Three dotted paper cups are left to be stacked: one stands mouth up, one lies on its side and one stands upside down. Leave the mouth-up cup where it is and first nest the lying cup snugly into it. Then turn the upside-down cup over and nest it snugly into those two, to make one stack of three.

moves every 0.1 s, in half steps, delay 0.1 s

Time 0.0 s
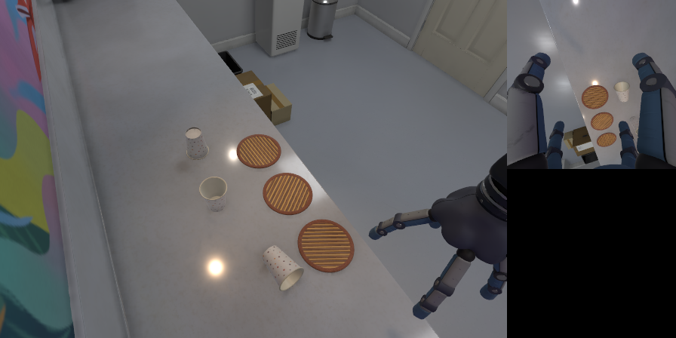C553 R568614285486599490415494553150t500414647i586500647m500586647r414500647e631578319

hold
B503497500
B511490500
B521481500
B531473500
B538466499
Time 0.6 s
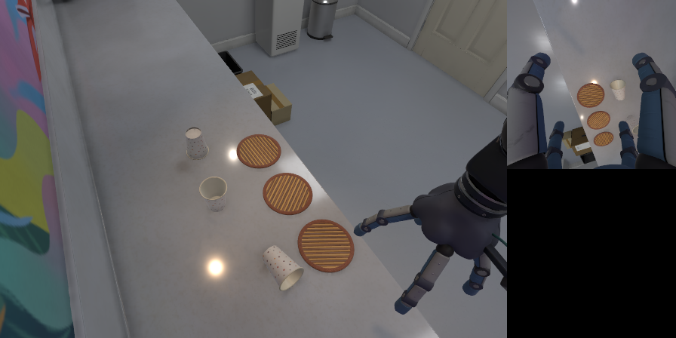C553 R560614287486599490415494553150t500414647i586500647m500586647r414500647e626578321

B542462499
B544460500
B543461500
B539465500
B532471500
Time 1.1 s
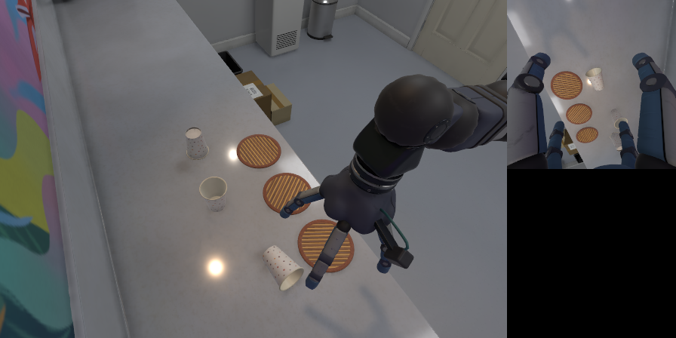C553 R529614296486599490415493553150t500414647i586500647m500586647r414500647e596578330

B524479500
B514488500
hold
hold
R501512485496510499500t500501500i499500500m500499500r501500500 B500500500
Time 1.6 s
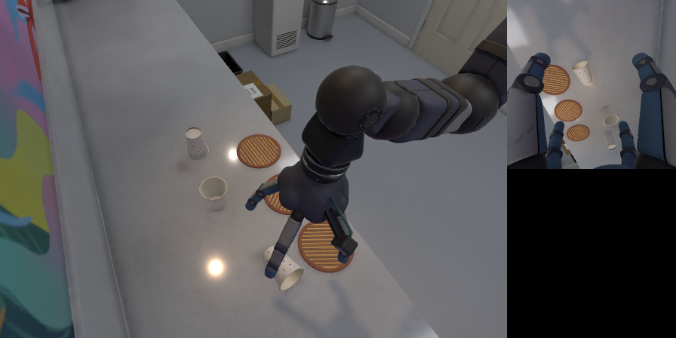C553 R518614299486599490415494553150t500414647i586500647m500586647r414500647e581578334

R496526470489522498500t500504500i496500500m500496500r504500500
R495544456485540499500t500508500i492500500m500492500r508500500
R498560449484554499500t500510500i490500500m500490500r510500500
R500570457486562501500t500510500i490500500m500490500r510500500
R498572470488564502500t500502500i499500500m500499500r501500500
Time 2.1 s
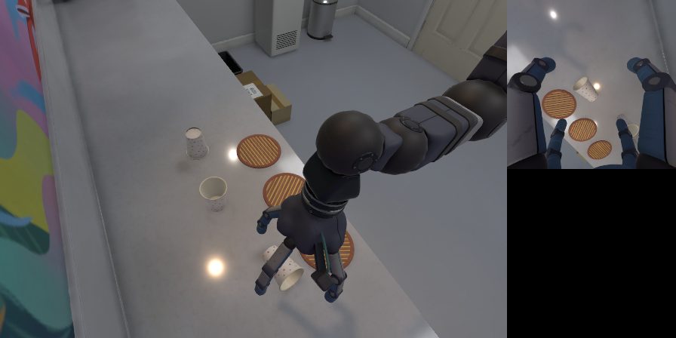C553 R517625289483597484438502579136t500424647i576500647m500576647r424500647e584578330

R500560488495556505500t500501501i494500501m500494501r506500501
R503546504499542506500t500496500i499500500m500499500r501500500
R504540511503536507500t500501499i497500499m500497499r503500499
R505542515505538507500t500504499i499500499m500499499r501500499
R508548529508550511500t500503500i499500500m500499500r501500500
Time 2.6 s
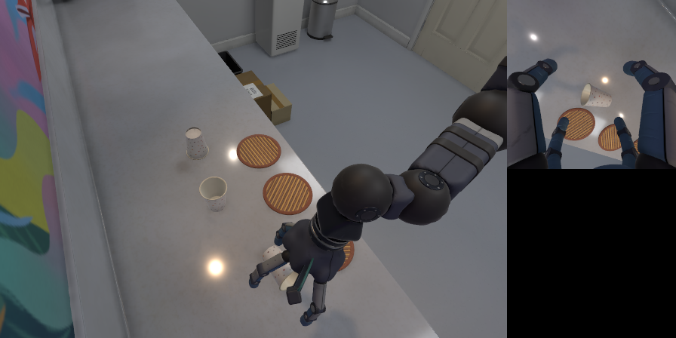C553 R517639289473596492479502598130t500425647i571500647m500571647r429500647e589579325

R513552546513558516500t500507501i492500501m500492501r508500501
R519542553516550517500t500502500i499500500m500499500r501500500
R518526550514538518500t500503500i496500500m500496500r504500500
R513516534511526512500t500498499i504500499m500504499r496500499
R508508519507514507500
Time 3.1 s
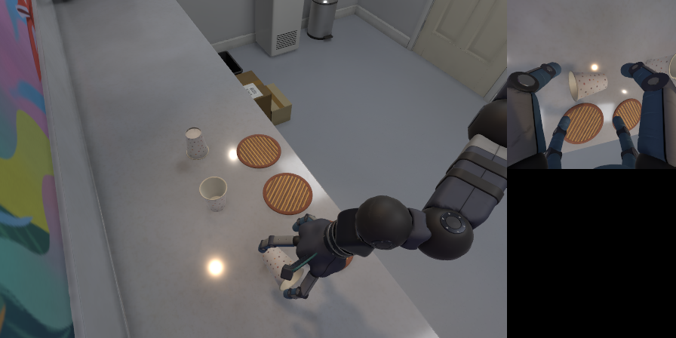C553 R521650302461591517524492597120t500431647i567500647m500567647r433500647e594580321

R502502508
R501502504502502500500
hold
hold
hold
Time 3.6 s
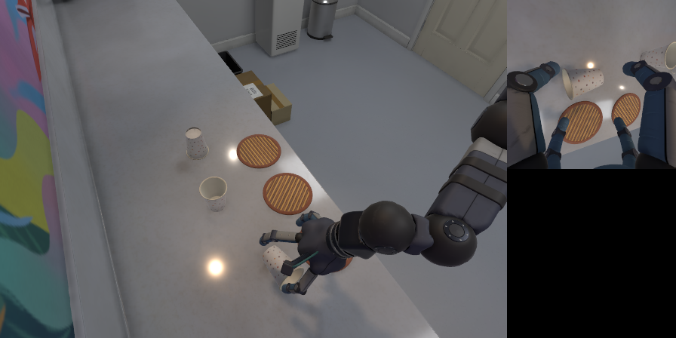C553 R521651303461590521528490595125t500429646i570500646m500570646r430500646e594579320

hold
R493516503500500502500
R485534509
R480546514
R478548510
R481540508
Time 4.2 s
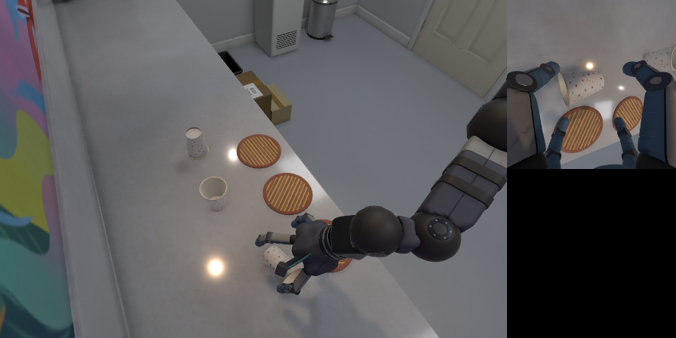C553 R518657305460589522528490595125t500429646i570500646m500570646r430500646e592579321

R489528504
R494518503
R496510501
hold
hold
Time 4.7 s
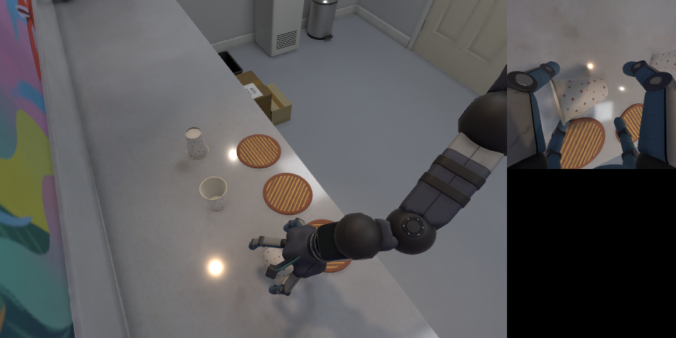C553 R515664306460589521528490595125t500429646i570500646m500570646r430500646e587576321

hold
Rt500509501r506500501
hold
Rt500509501r506500501
Rt500509500r506500500
Rt500509500r506500500
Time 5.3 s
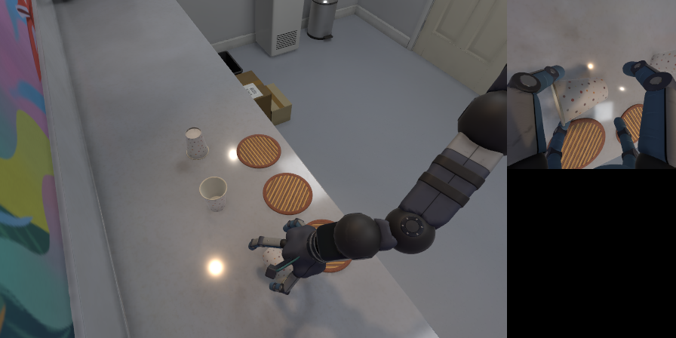C553 R515664306460589521528490595117t500438647i570500646m500570646r435500647e587576321

Rt500509500r506500500
Rt500508500r506500500
Rt500506499r506500500
Rt500504499r506500500
Rt500505499r506500500
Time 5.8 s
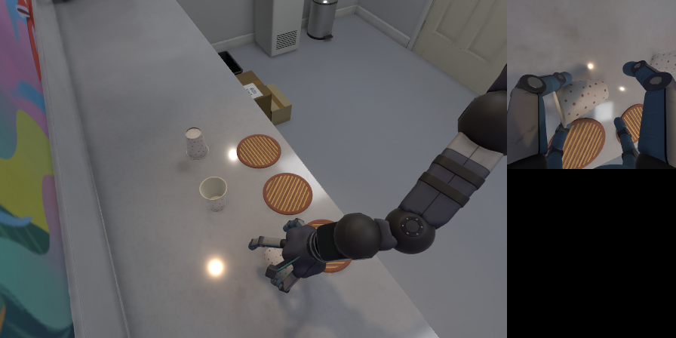C553 R515664306460589521528490595104t500450647i570500646m500570646r443500647e587576321

Rt500506499
Rt500508499
R500498500500498500500t500508499
R492486502502488498500t500507499
R482472501507472497500t500505499r505497500
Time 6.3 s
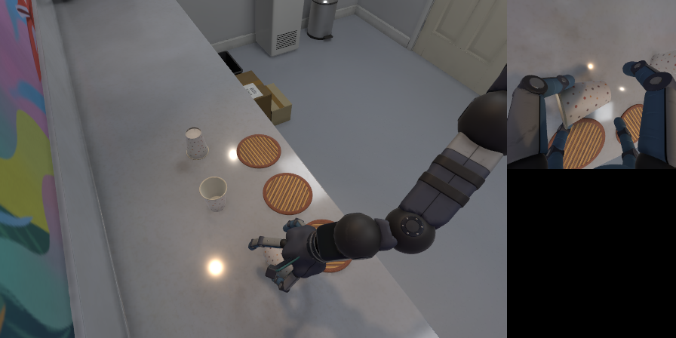C553 R515664306460589521527490596099t500456646i570500646m500570646r444503647e588576321

R468464502513454495500
R462464501517438495500
R456464506520430496500
R457462508522428500500
R457460510525428503500
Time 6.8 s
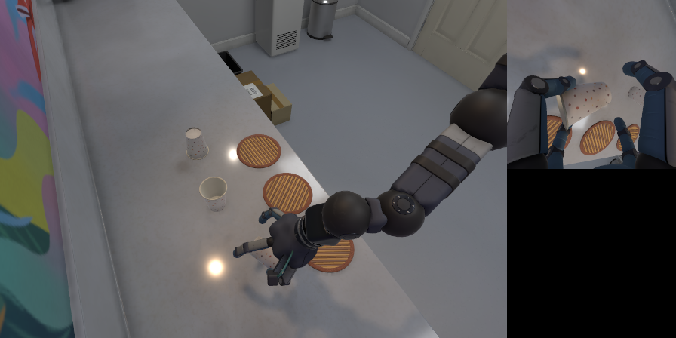C553 R506655307456589512481477595096t500458646i570500646m500570646r444503647e588579327

R460460514527428505500
R460458516529430504500
R463458519532430506500
R463456521533432510500
R466456523535434512500
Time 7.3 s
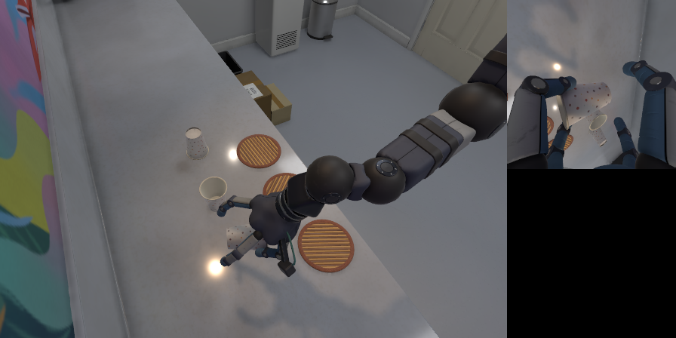C553 R495643311447585502429455554096t500458646i570500646m500570646r444502647e587581333

R468454525537434513500
R471454528540436515500
R473452530542438514500
R473450530542438516500
R478450533544440518500
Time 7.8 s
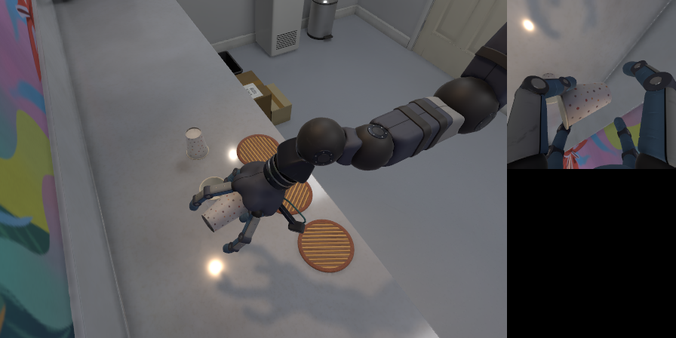C553 R486630318438578496423438485096t500459646i570500646m500570646r445502647e587584340

R480452534546442517500
R482450534548444517500
R485448538551446519500
R489450537553448520500
R489450539555450520500t500490501
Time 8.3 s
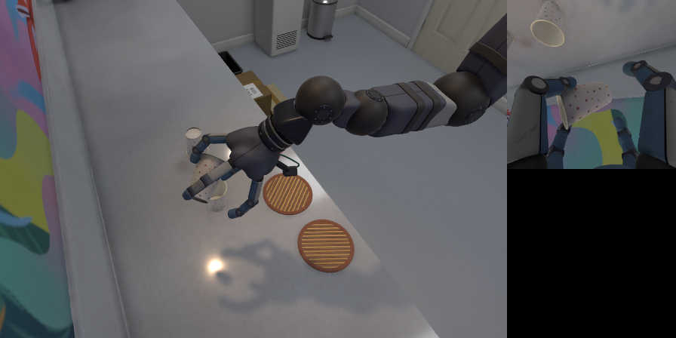C553 R481616327429570493459450424096t500459646i570500646m500570646r445502647e589585346

R493450538557452519500t500489502
R496448540557454519500t500489501
R497450539558456517500t500496500
R499450539560458517500t500503500
R502460530548468515500t500506500r501500500
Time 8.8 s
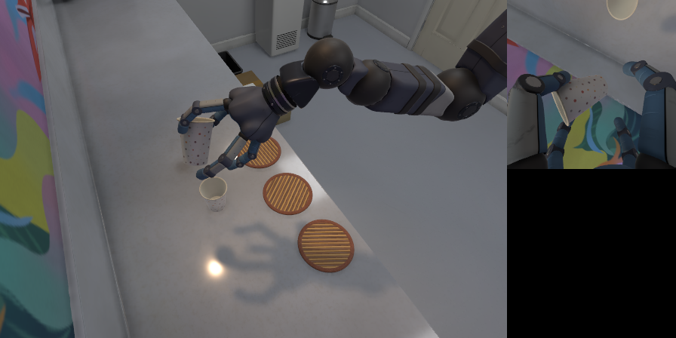C553 R479601338420560493506497400108t500447647i570500646m500570646r448500647e590587351

R501482516524484508500t500509499r502500500
Rt500509499
Rt500509499
R500498502502500500500
R501490506508496500500
